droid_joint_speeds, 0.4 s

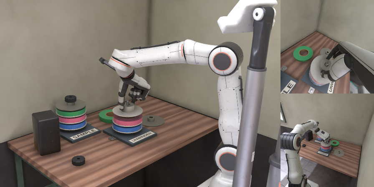R joints -17 4 101 -68 90 91, 603 11 147, 24 1 -97, 8 -100 1, 32, tips 21 30 177, 22 103 178, 9 64 89, -14 60 80, -31 59 72. Torso joints 320. Base. Camera -502 1082 757, 65 -68 -34, -71 -70 2

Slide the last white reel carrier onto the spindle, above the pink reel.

[0.00, 0.02, 0.08, 0.02, -0.09, 0.11, 0.88, 0.000, 0.000, 0.000, 0.000, 0.000, 0.000, 0.000, 0.000, 0.000, 0.000, 0.000, 0.000, 0.000, 0.000, 0.000, 0.000, 0.000, 0.000, 0.000]
